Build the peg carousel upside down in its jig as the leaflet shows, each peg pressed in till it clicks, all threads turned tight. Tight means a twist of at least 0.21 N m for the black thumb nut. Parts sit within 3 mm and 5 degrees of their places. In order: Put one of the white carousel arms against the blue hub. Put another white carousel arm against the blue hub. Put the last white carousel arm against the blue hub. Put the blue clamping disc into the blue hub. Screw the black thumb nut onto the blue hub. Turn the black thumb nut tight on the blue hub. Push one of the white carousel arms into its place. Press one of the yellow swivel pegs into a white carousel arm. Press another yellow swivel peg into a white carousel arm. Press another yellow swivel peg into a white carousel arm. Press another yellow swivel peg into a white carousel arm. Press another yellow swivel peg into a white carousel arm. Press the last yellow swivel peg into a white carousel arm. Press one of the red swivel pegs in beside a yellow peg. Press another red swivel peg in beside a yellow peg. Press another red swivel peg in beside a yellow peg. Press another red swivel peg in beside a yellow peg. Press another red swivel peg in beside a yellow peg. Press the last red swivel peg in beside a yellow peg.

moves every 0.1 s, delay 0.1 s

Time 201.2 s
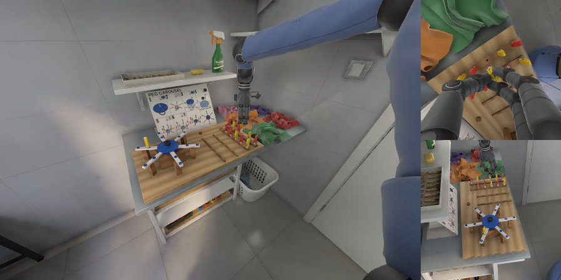C535 R543592428504600494493495400000t500490675i515512679m485501674e603478346 E490535

R449484469499494499500e477489501
R445494467499494499500e476493505
R445497466499494500500e474495506
R444497465498493500500e472495505
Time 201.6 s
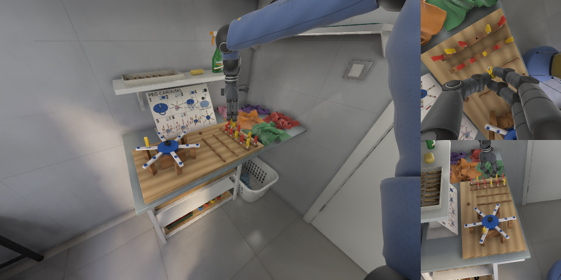C535 R523583417506600495501494400000t500490675i515512679m485501674e594471345 E490535

R444496465498493500500e470496505
R444496465499493500500e469496506
R445496465499493500500e468497506
R445497466499494500500e465497505
